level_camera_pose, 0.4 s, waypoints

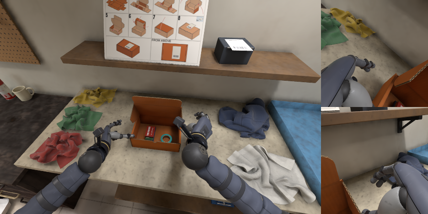R 132 463 379, -22 66 72, 83 -27 50, 54, tips 15 12 124, 24 81 125, 6 81 125, -10 40 66, -22 39 59. L -168 542 396, 69 44 58, 68 -10 -73, 96, tips 15 12 123, 24 -106 124, 6 -106 125, -10 -40 66, -21 -38 59. Base. Head 8 45. Camera 1464, 0 71 71, 100 0 0
R533616345478566572583473550054t500500500i500500500m500500500r500500500l500500500 L458636349569544558568490427096t500500500i500500500m500500500r500500500l500500500 B500500500 E500500

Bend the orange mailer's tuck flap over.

R534595362484576563554453570054m500499500 L459637358590528534540484410096t500499500l501500500
